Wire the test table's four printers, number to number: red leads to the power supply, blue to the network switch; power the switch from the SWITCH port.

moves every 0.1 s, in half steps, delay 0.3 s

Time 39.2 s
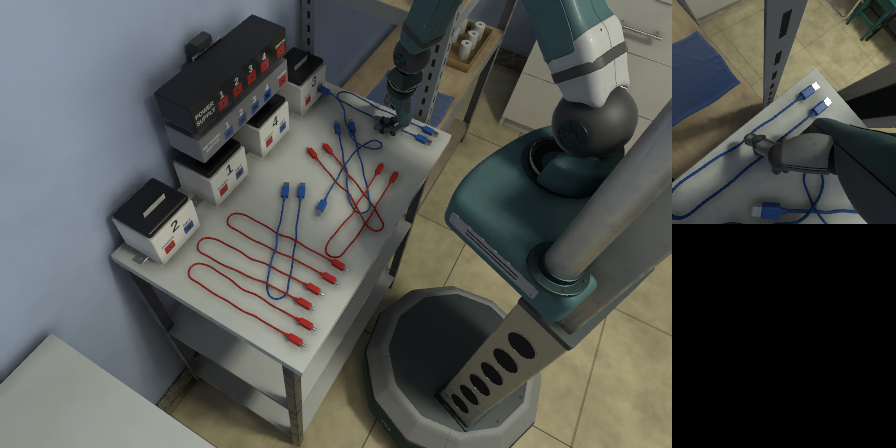C555 R540702468439573531568568474000t574544608i520545619m505559624e570560431

Rm499495496
Rm500498498
R500500500500498500500
R499500496500490500500m500499500
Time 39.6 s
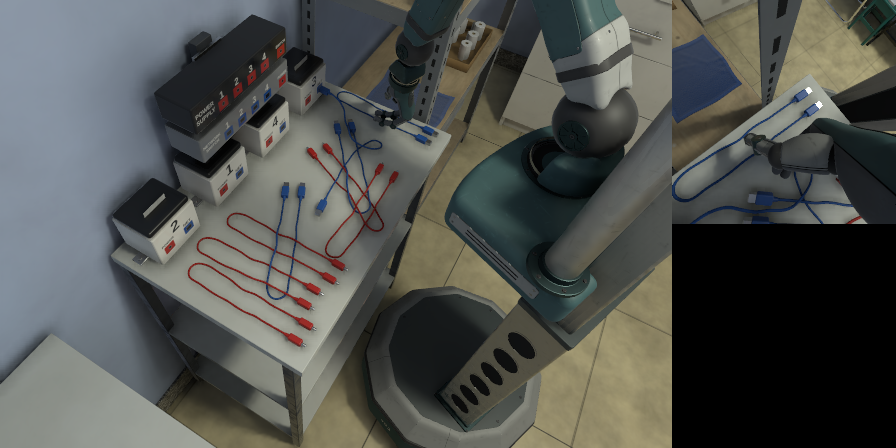C555 R540696466438573530569568476000t574544608i520545619m505549620e572556428

R501498492500480497500
R501496484502460496500
R499496478504442495500
R498494474504428492500
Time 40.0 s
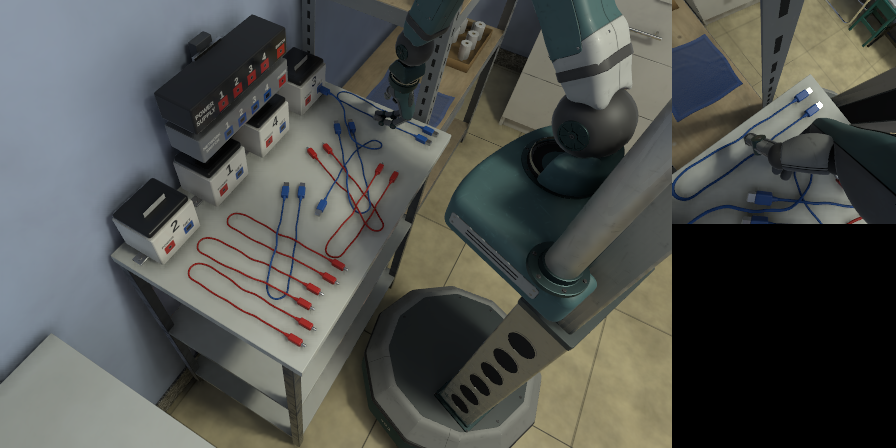C555 R540696465438573528570568478000t574544608i520545619m505547618e572556428

R497494472504420492500
R497492475504416492500
R495492476504416492500
R492492479504414492500
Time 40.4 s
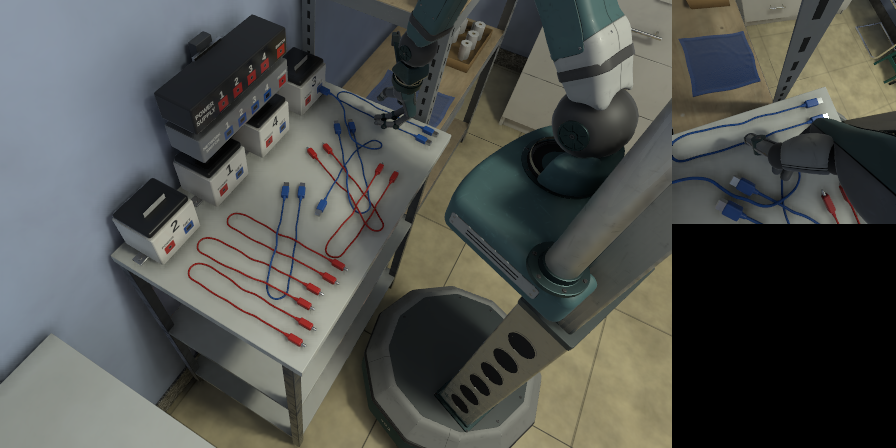C555 R540695461434575510575566502000t574544608i520545619m505546618e573555427

R489492478504412492500
R487492479504412492500
R485492479504412492500
R483492480502410493500
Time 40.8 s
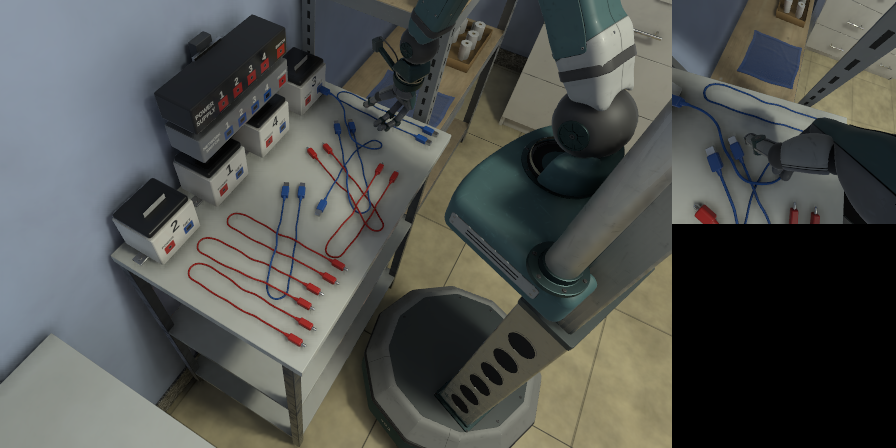C555 R539693454446579471560560552000t574544608i520545619m505546618e574554425

R479492481504408495500
R476492480504406495500
R472492478504404495500
R471492477502404493500
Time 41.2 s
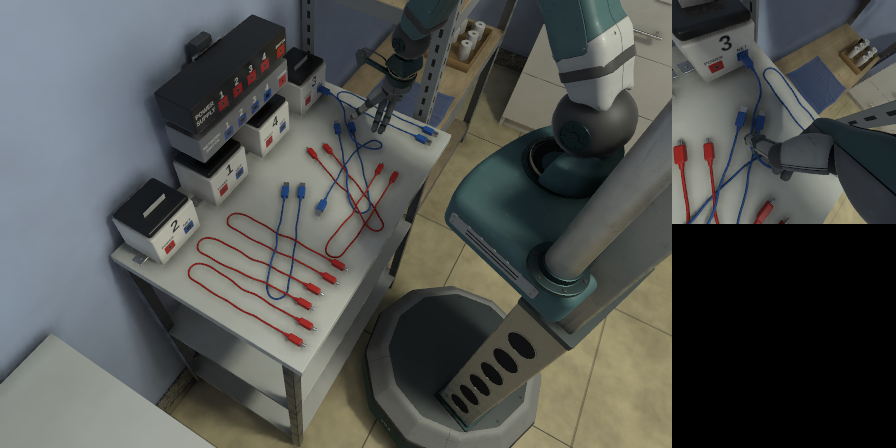C555 R538692449478582448520556580000t574544608i520545619m505546618e573553424

R468492474504402495500
R466492473504400495500
R465492469504398495500
R462492465504398495500
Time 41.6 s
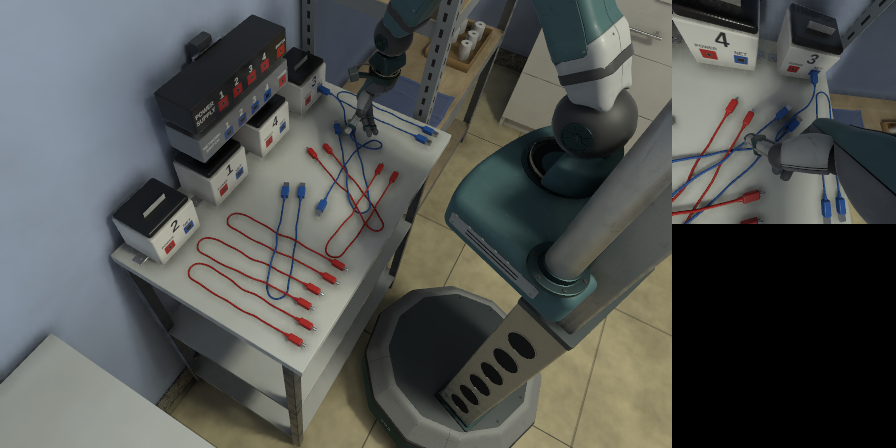C555 R534690445518584448467555577000t574544608i520545619m505546618e569554421

R463492460504396495500
R464492457504394495500
R465494456504394495500
R463496460503396498500
